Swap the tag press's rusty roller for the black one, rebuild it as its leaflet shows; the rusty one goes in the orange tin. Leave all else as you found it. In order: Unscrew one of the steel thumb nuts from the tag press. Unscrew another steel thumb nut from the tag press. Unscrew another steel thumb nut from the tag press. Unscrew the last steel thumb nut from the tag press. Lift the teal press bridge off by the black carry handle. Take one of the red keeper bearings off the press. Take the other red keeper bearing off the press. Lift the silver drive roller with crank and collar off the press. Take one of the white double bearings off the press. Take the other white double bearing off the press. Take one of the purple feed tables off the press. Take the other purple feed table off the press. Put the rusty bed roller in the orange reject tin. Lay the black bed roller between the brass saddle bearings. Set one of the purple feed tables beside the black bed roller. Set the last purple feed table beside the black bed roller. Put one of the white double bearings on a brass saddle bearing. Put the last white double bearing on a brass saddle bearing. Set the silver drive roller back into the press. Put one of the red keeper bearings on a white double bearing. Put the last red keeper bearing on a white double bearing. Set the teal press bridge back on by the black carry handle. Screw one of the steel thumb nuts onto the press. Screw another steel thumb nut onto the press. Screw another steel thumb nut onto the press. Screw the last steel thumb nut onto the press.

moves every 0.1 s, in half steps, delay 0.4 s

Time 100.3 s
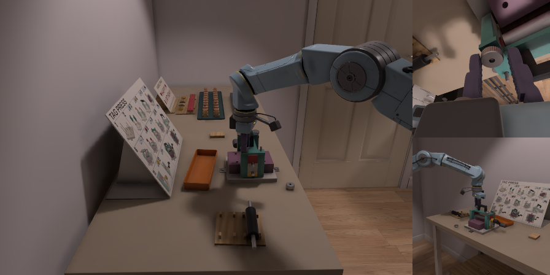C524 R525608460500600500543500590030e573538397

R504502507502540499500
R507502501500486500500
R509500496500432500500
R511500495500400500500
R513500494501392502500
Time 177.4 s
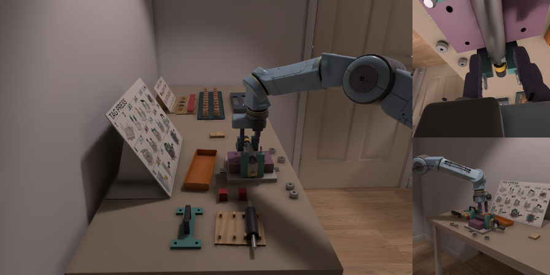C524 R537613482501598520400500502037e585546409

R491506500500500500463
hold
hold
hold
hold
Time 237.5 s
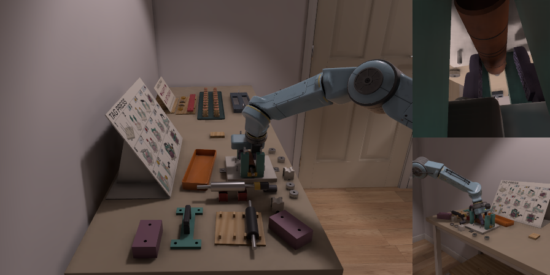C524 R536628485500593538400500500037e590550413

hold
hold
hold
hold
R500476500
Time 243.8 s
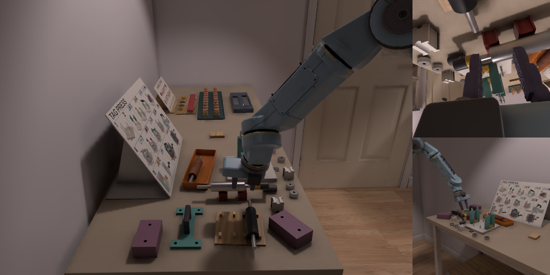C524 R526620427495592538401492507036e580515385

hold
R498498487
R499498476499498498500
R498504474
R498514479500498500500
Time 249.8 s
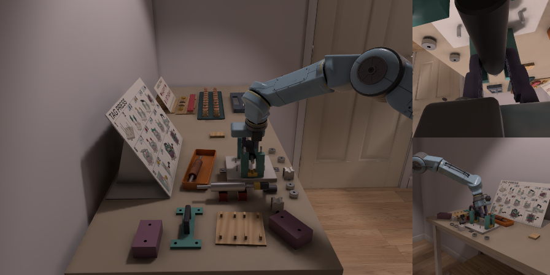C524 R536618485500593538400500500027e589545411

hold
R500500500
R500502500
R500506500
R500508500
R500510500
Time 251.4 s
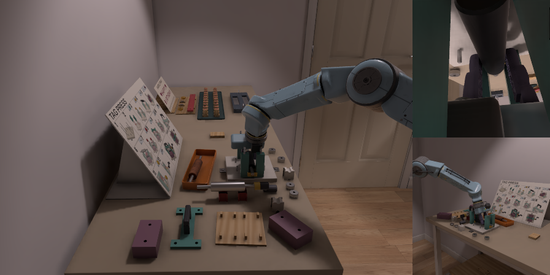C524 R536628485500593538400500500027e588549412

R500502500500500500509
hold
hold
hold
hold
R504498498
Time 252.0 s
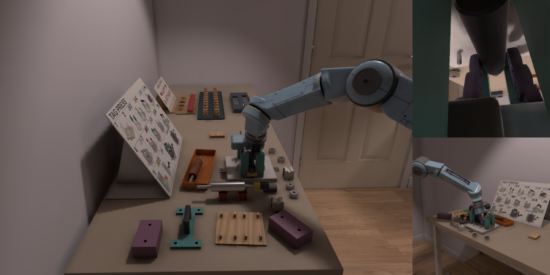C524 R536629485500593538400500500034e588550412

R506496499
R505486502
R503478501
R500466500
R497456499500500500527
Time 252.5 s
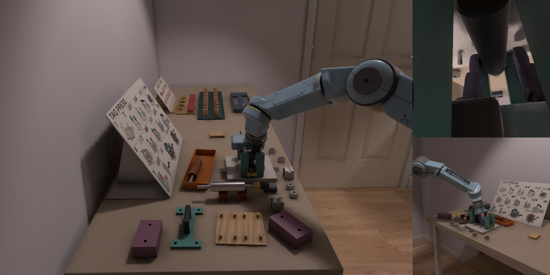C524 R536629485500593538400500500036e589550412

R490442489
R481430474497500499500
R463432451
R447448432497500499500
R437464422496500500500
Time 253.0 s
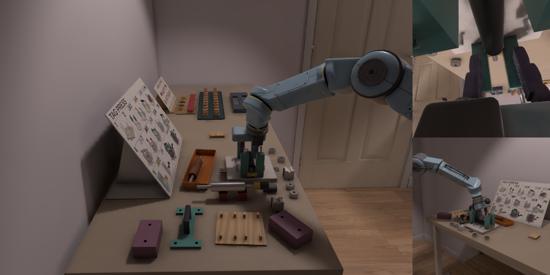C524 R536621485500593538400500500036e590545411

R435478418496500500500
R436490415496500500500
R433496413496500500500
R434502414495500498500
R435506418
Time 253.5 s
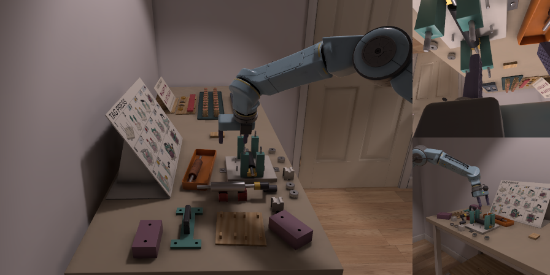C524 R524606468500594535400500500063e585533403

R436510415496500500500e461504470
R436512414e461510470
R436516415496500500500
R435516416496500500500
R435518416496500500500
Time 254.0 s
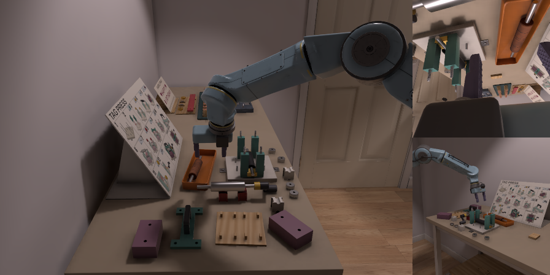C524 R508605448500595532400500500063e574530393

R437522417496500500500
R436526415496500500500
R437528417
R438530419497500499500
R443532425496500500500
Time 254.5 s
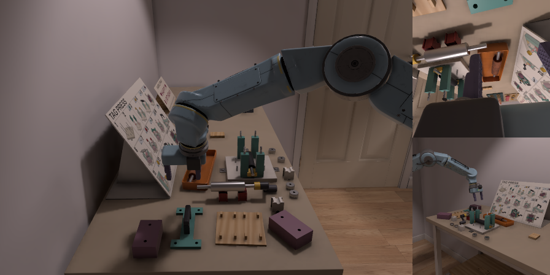C524 R488610422500596528400500500063e562534383

R458530445
R472526465
R487514482
hold
R500500500
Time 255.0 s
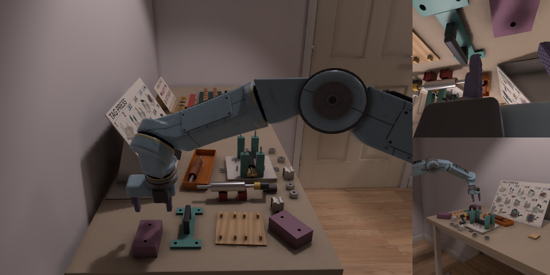C524 R472618401500597524400500500063e549545371

hold
R500504500
R500518500
R500532500
R500536500
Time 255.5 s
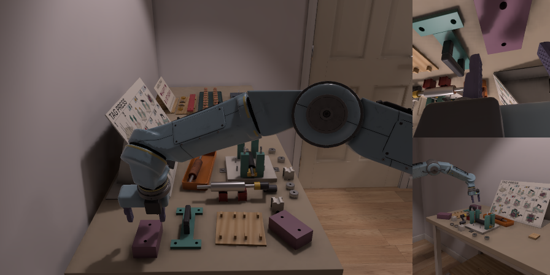C524 R469621397500597524400500501063e546549368

R500530500
R496518500
R493510499
R496504500
hold
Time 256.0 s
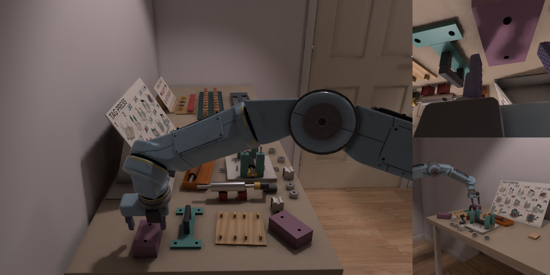C524 R469627397500597524400500500063e545552369

hold
R500500500500500500460
R500500500500500500460
R500500500500500500460
R500500500500500500460
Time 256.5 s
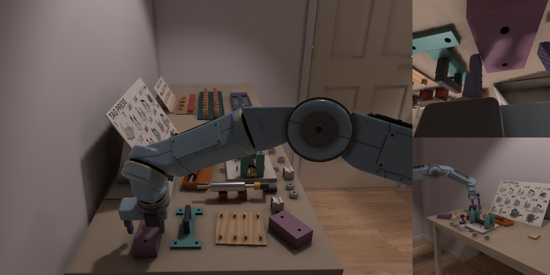C524 R468629397500597524400500500063e544555368

R500500500500500500490
R500500500500500500490
R500500500500500500490
hold
hold
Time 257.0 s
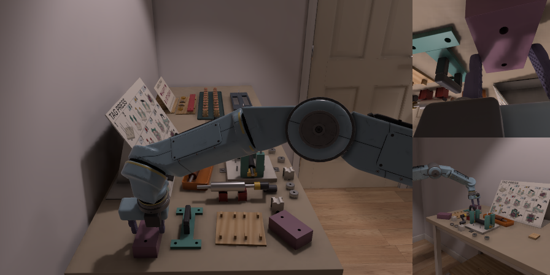C524 R468629397500597524400500500053e544555368

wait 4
R498500501
hold
hold
hold
R501488502
R502474504
R512456516
R522442532
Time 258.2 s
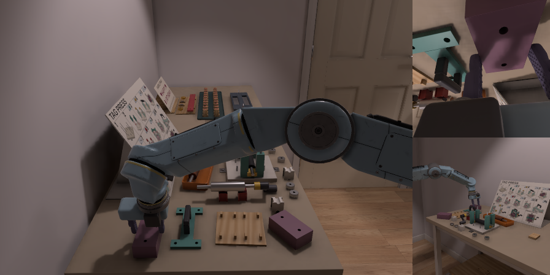C524 R468629397500597524400500500052e544555368

R536434551
R545434565e543448543
R551438573
R553442577
R555446576
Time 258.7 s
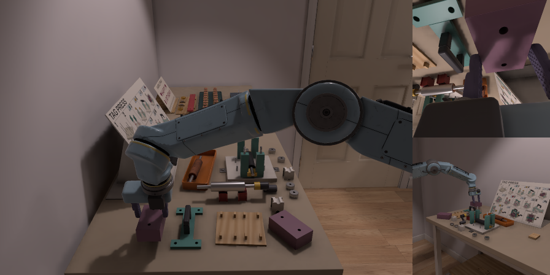C524 R471620401500597525400500500052e547549370

R557446579
R557450581
R555454580
R556458584
R559462585
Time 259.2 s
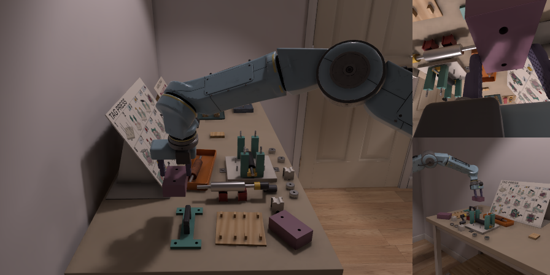C524 R486603422500597524400500500052e559536381

R559468585
R562472586
R562478586
R563486587
R561498588
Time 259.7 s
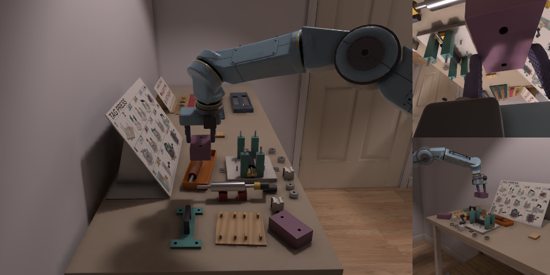C524 R500592443500597524400500501052e569531390

R560514586
R556540577501500502500
R548562566
R530576543
R515582522
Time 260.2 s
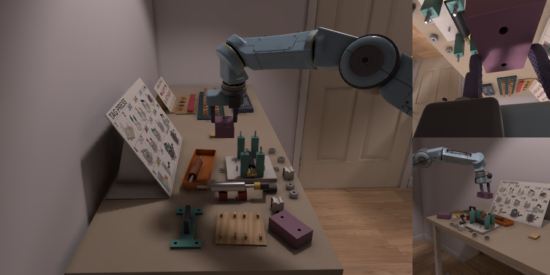C524 R519587469501597524400501501052e577536399

R504568507
R501554502
R500548500
R499546498
R500536500e506518508
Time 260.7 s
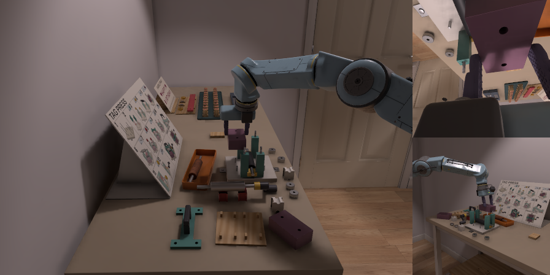C524 R528606481500597524400500500052e581548408

R502526499
R502514499
hold
hold
hold
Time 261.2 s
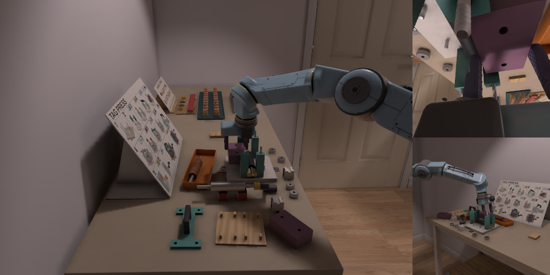C524 R528618481500597524400500500052e582554410

R500500500
R500502500
R500506500
R500510500
R500512500
R500512500
R500512500
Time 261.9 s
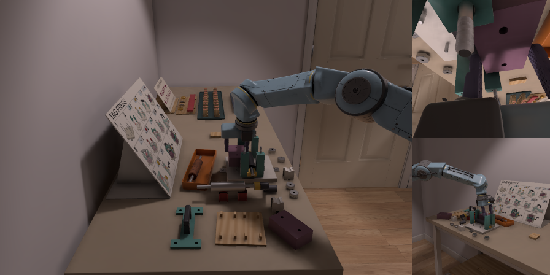C524 R528619481500597525400500500052e582554410

R501512502
R501510502
R501510502500500500500
R501508502
hold
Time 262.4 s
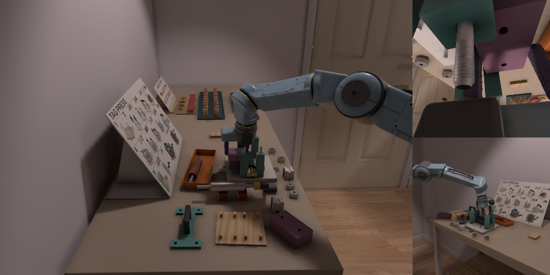C524 R528622481500597524400500500052e582556411

hold
R500502500500500500510
R500502500500500500509
hold
hold
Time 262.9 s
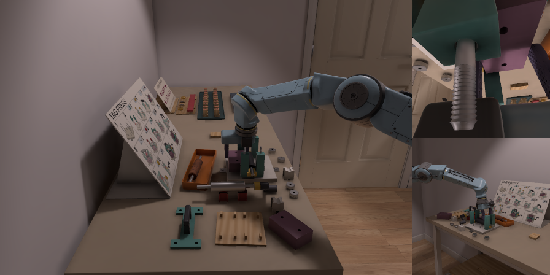C524 R528624481500597524400500500052e582557411

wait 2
R501498502
R501494502
R500486500
R501474497500502500500
R503452488500510500500
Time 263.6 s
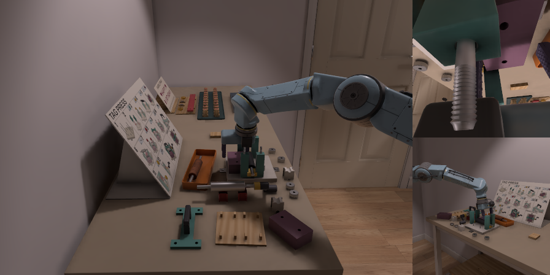C524 R528624481500597524400500500062e582557411

R503432474497524499500
R508430447494546501500
R511446421492566502500
R513464404492580502500e495410453
R514482397490586503500e485416443
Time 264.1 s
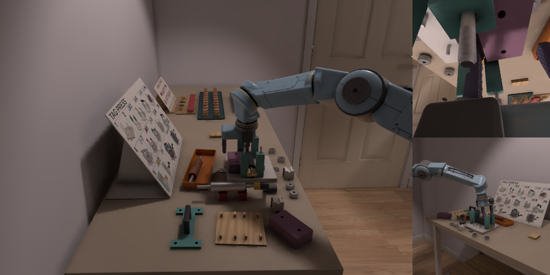C524 R528618480501597524400500503062e583552410

R515496395491590504500e476422434
R517502389492596506500e476426427
R516508392494594505500
R517512394496592506500
R516518396497590508500
